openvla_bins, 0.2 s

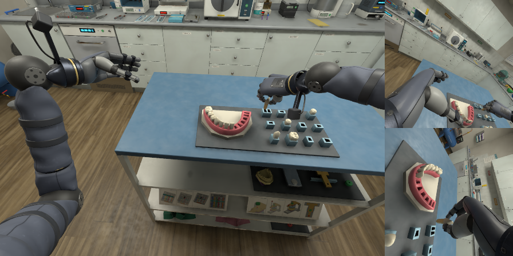R 276 -99 636, 28 27 92, -83 -42 38, 3, tips 14 35 124, 16 61 125, 7 45 63, -10 43 56, -22 42 51. L -159 -164 484, 92 12 36, 20 67 -72, 96, tips 15 12 123, 21 -106 124, 4 -106 125, -13 -107 122, -28 -104 102. Camera 524, 0 -69 -72

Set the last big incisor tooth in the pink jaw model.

105 136 120 130 147 149 0 128 128 128 128 128 128 128 128 128 128 128 128 128 128 128 128 128 128 128 128 128 255 128 128 128 128 128 128 128 128 128 128 128 128 128 128 128
